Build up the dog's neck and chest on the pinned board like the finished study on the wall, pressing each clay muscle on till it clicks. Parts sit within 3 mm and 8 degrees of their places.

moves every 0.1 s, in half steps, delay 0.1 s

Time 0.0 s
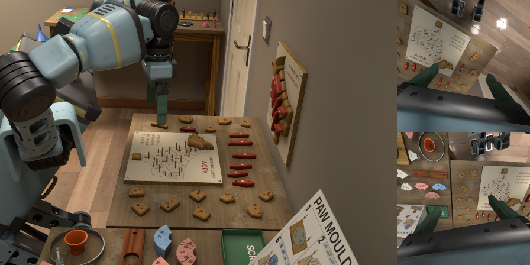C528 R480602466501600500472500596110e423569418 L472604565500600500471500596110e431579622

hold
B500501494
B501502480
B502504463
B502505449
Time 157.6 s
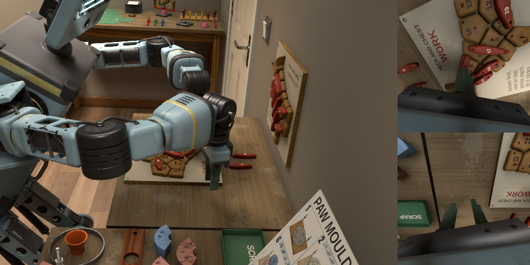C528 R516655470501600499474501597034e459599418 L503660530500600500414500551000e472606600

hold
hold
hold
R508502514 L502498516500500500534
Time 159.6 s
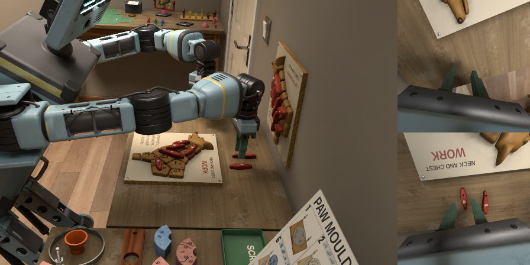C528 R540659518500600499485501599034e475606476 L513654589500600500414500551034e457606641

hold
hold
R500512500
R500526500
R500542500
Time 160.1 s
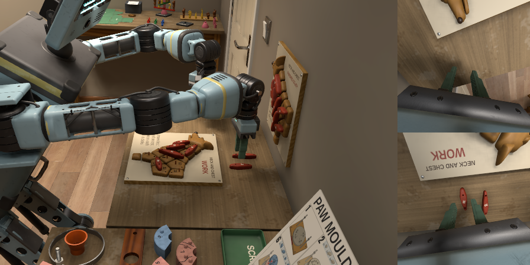C528 R540660518500600499485501599034e476606476 L513654589500600500414500551034e457606642

R502548499
R502540499
R500526500
R498512501
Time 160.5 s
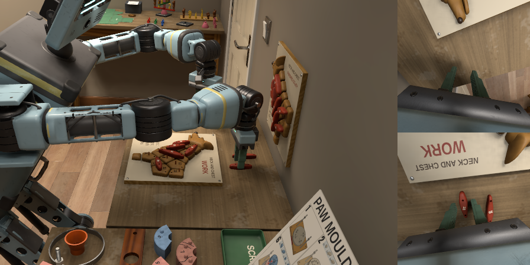C528 R540669518500600499485501599034e476611476 L513654589500600500414500551034e457606641

hold
hold
hold
R500500500500500500466
hold
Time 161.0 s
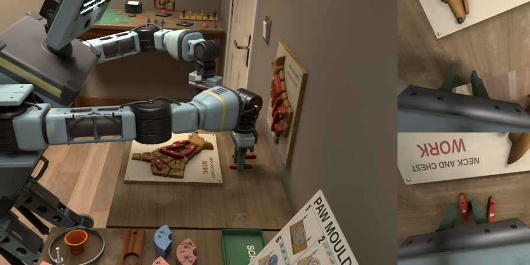C528 R540670518500600499485501599034e476612475 L513654589500600500414500551034e457606641

hold
hold
R500490500
R500474500e499480503
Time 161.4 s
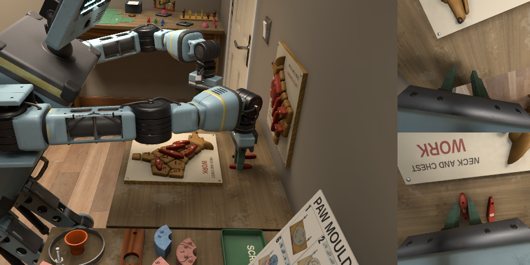C528 R540670518500600499485501599020e476612475 L513654589500600500414500551034e457606641

R497458499500510500500
R493444499500528500500
R476446495500542500500
R453458491500548500500
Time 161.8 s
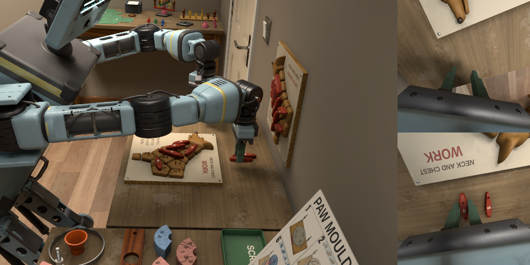C528 R539662518500600499495501600020e476607474 L513654589500600500414500551034e457606641

R435472483501552502500e494464421
R423486480501558502500e488466416
R415498481501562502500e485474420
R412504480501562502500e481476426
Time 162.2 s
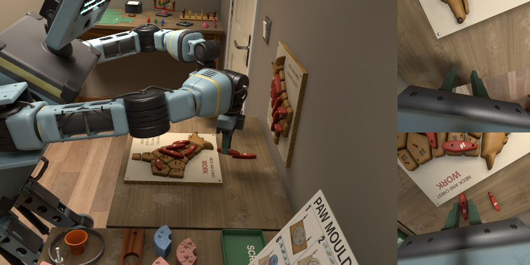C528 R526655515501600499534501594020e474599458 L513654589500600500414500551034e457606641

R412504480501562502500
R412504480501562502500
R415504481501560502500
R424504483501554502500
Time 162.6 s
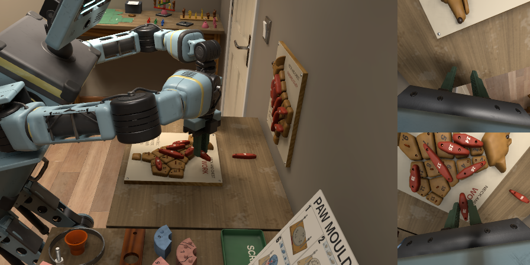C528 R507656511501600500573499568020e470594443 L513654589500600500414500551034e457606642

R438504484499544503500
R457502489498530501500e488486481
R474502495500516500500e492488490
R488506498500506500500
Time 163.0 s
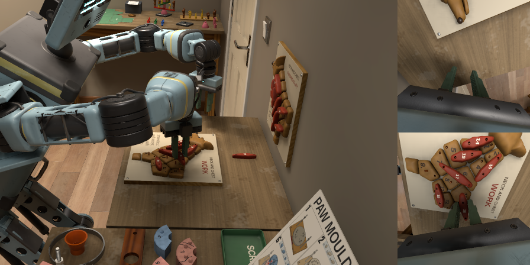C528 R493657507501600499591499541020e466591436 L513654589500600500414500551034e457606642

R497508499
R503506501
R503504501
R500502500
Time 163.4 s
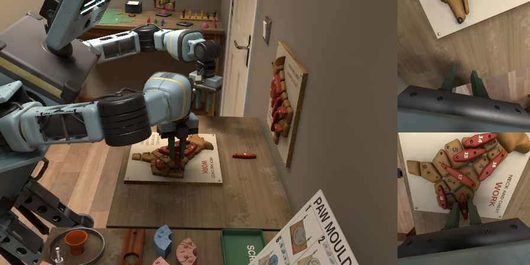C528 R492658507501600499593499538020e466591435 L513654589500600500414500551034e457606641

hold
hold
R500504500
R501508502500498500500
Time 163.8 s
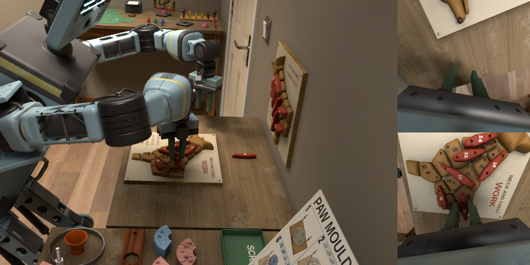C528 R492658507501600499592499538020e466591435 L513654589500600500414500551034e457606641

R498510501
R500512500
R500514500
R500512500
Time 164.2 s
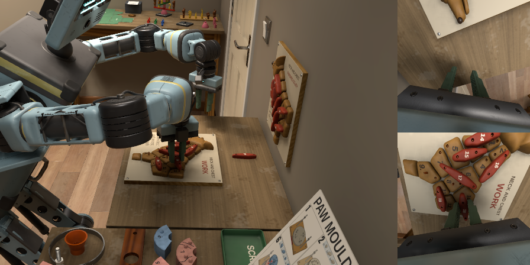C528 R492661507501600500592499539020e466592435 L513654589500600500414500551034e457606641

R500508500
hold
hold
hold
R500500500500500500510
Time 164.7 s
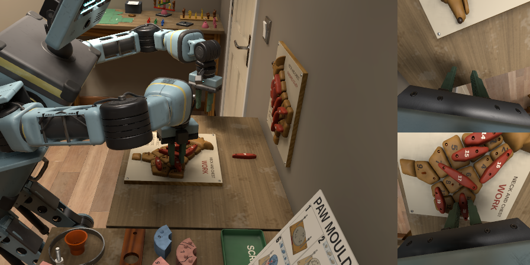C528 R492662507501600499592499539020e467593435 L513654589500600500414500551034e457606641

R500500500500500500507
hold
hold
R500496500
R500490500
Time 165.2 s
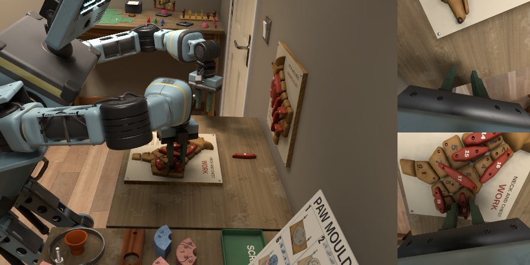C528 R492662507501600499592499539027e467593435 L513654589500600500414500551034e457606641

R500488496
R504490488
R504494488
hold
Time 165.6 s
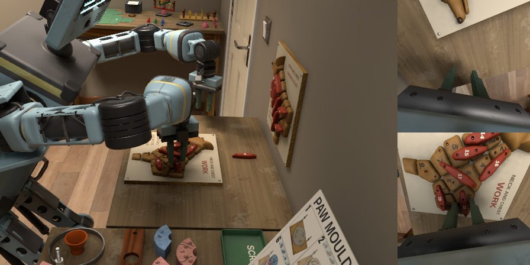C528 R492660506501600499592499539027e466592434 L513654589500600500414500551034e457606641

hold
R500500500 L500500500
hold
R500500500500500500473
hold
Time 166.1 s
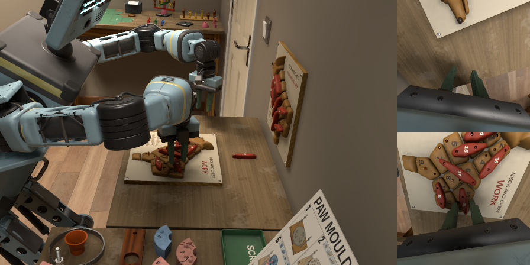C528 R493660505501600499592499539027e466592434 L513654589500600500414500551034e457606641

hold
hold
R500508500
R500518500
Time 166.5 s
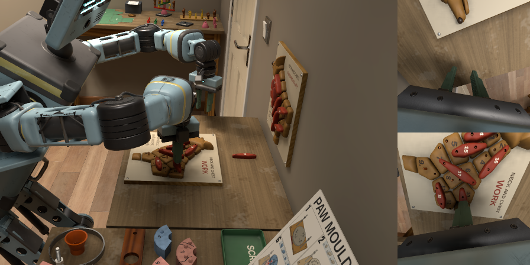C528 R493660505501600499592499539000e466592434 L513654589500600500414500551034e457606641

R500526500
R499532498
R499538498
R500540500499500503500
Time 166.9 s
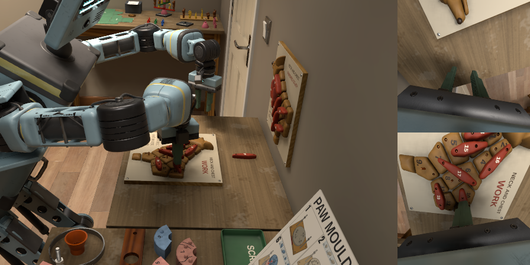C528 R493661505502600500592498539000e466593434 L512653589501600500414500551034e457606641

R500530500e504506505
R500510500
R500498500
R500492500
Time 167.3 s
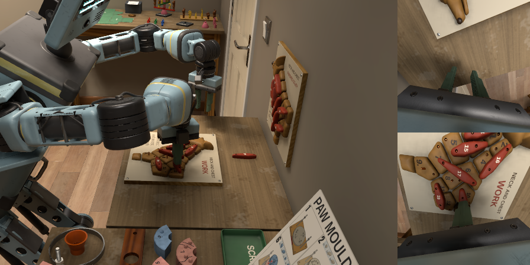C528 R493661505501600499592499539000e466593434 L513654589500600500414500551034e457606641

R500490500
hold
hold
hold
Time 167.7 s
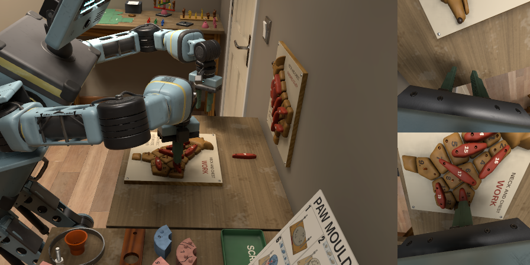C528 R493660505501600499592500539000e466592434 L513654589500600500414500551034e457606641

R504496479500500500540 L507502486500506500500
R507492454500500500540 L516502470502512499500e520490470
R514488417500500500540 L529504443505524496500
R519484387500500500540e450502419 L540506423507534495500
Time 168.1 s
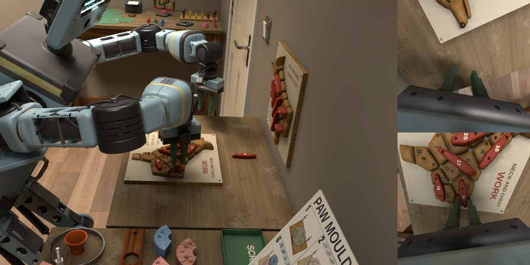C528 R494659498501600499592500539025e464592430 L515654584501600501418500557034e459605638

R518482380500500500538e444504419 L548508410507540495500
R516482394e450508434 L551506406506544493500
R512488424e463504457 L551508406505544491500
R508492456e480504478 L552508405503544492500
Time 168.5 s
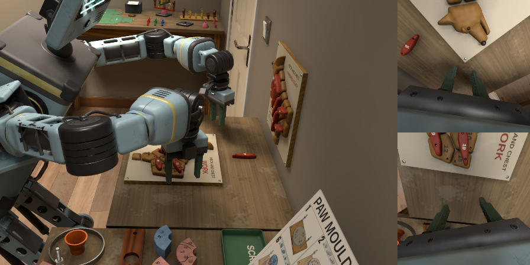C528 R498655474501600499592499539070e453594413 L526655564506600505440500580034e468605620

R503498480e492504490 L552508405503544492500
L551506406503542492500
L546506417503538492500
L539506430501532493500
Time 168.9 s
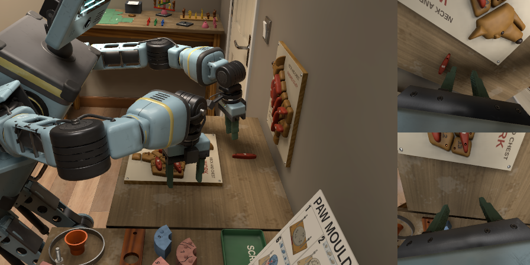C528 R498654470501600499592500539070e450594410 L537657544513599505468500595034e472606596

L529504449501522493500
L518502469500512496500
L508500488499506498500
L504500498
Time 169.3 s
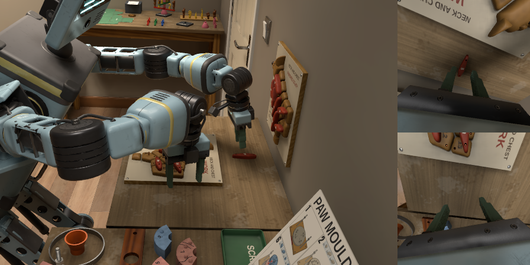C528 R498654470501600499592500539070e450594410 L542657534517599503482500598034e471608578

hold
hold
hold
L500514500
L500528500
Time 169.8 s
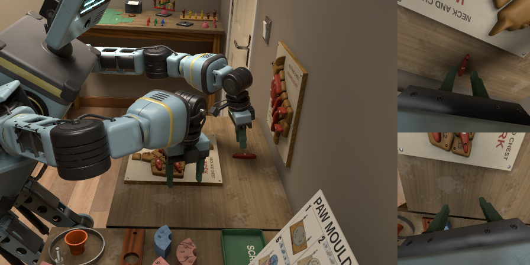C528 R498654470501600499592500539070e450594410 L543657534517599503483500599034e471609578

L500540500500498500500
R502500499 L501544502
L500540500
L500526500
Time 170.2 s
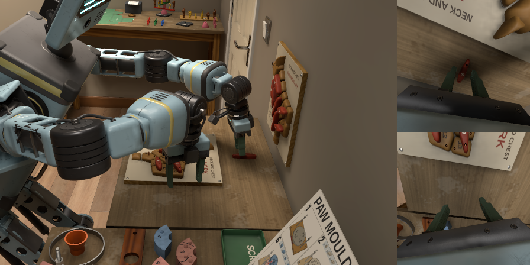C528 R498654470501600499592500539070e450594410 L543665534517599503482500598034e472613579

L500514500
hold
hold
hold
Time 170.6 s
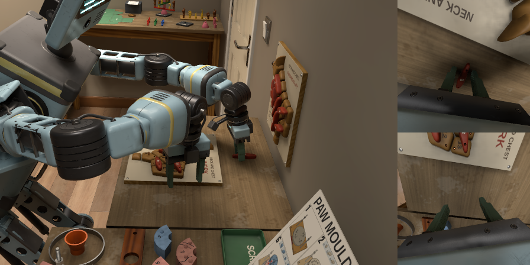C528 R499654470501600499592500539070e450594410 L543669534517599503482500598034e472615579

L500498500500500500466
hold
hold
hold
hold
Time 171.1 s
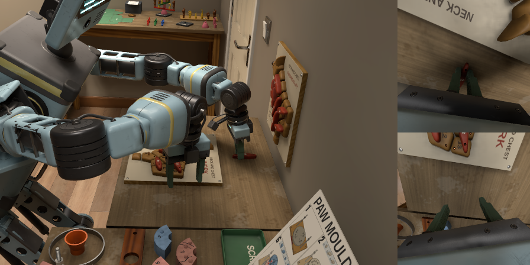C528 R499654470501600499592500539070e450594410 L543669534517599503482500598014e472615579

hold
L500492500
L500478500
L495456498500502500500e497470510
L486436497500504500500
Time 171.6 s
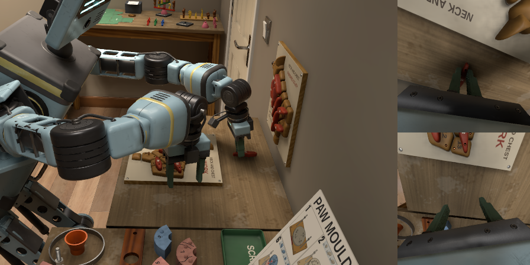C528 R499654470501600499592500539070e450594410 L543665534517599503482500598014e472614579

L465440495500508500500
L441462487500510500500
L423482486500508500500
L406492482500510500500e500482558
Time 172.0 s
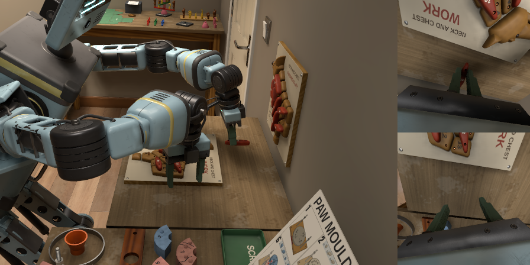C528 R499654470501600499592500539070e450595410 L533655532518598502488500599014e472606587

L391498477501512502500e497482551
L380502475499512503500e497488540
L374504476499514503500e498492527
L373502474501514502500e497488514
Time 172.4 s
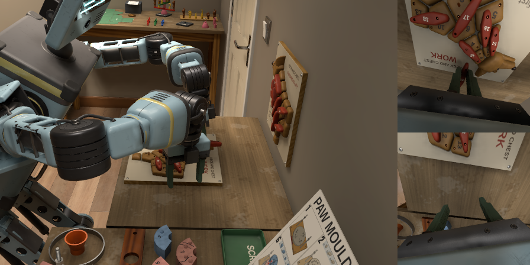C528 R499654470501600499592500539070e450595410 L509655527518598501497500600014e472603598

L371504475501514502500
L381504477501512502500
L397504479499510503500
L423502481498508501500
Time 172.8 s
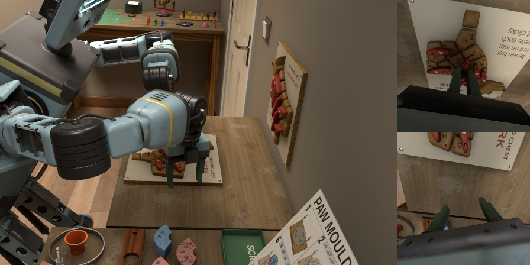C528 R498654470501600499592500539070e450594410 L482655522518598500507499600014e471601600

L450502488500506500500
L474504493e500494494
L490506497
L500508500
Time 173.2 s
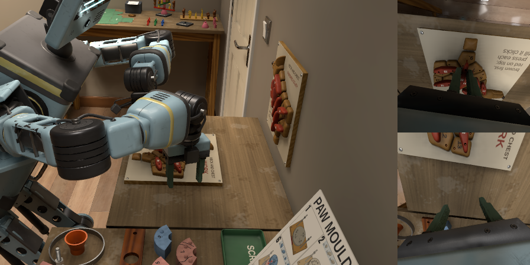C528 R499654470501600499592500539070e450594410 L473656520518598499510499599014e471600597

L500506500
L500504500
hold
hold
